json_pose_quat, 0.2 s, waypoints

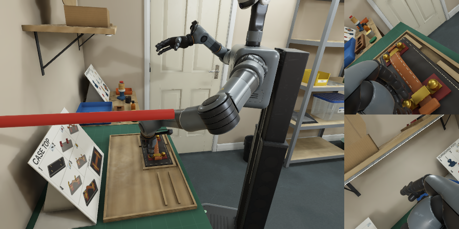R 461 -118 1330, 35 85 -40, 91 -40 -5, 96, tips 17 -13 122, 29 106 123, 6 107 125, -18 107 121. L 455 190 877, -1 2 -100, -36 93 2, 14, tips 17 -32 124, 25 -63 125, 6 -62 124, -13 -40 66. Base. Camera 218 1036 1440, 15 -91 -38, -98 -19 5
{"right": {"position": [0.461, -0.118, 1.330], "rotation": [0.317, -0.708, -0.445, -0.448], "gripper": 0.096, "thumb": [0.017, -0.013, 0.122], "index": [0.029, 0.106, 0.123], "middle": [0.006, 0.107, 0.125], "ring": [-0.018, 0.107, 0.121]}, "left": {"position": [0.455, 0.190, 0.877], "rotation": [0.006, 0.182, -0.983, -0.010], "gripper": 0.014, "thumb": [0.017, -0.032, 0.124], "index": [0.025, -0.063, 0.125], "middle": [0.006, -0.062, 0.124], "ring": [-0.013, -0.040, 0.066]}, "base": [0.000, 0.000, 0.000]}

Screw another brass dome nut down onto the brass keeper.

{"left": {"position": [0.454, 0.187, 0.876], "rotation": [0.004, 0.324, -0.946, -0.006], "gripper": 0.013, "index": [0.024, -0.062, 0.125]}}
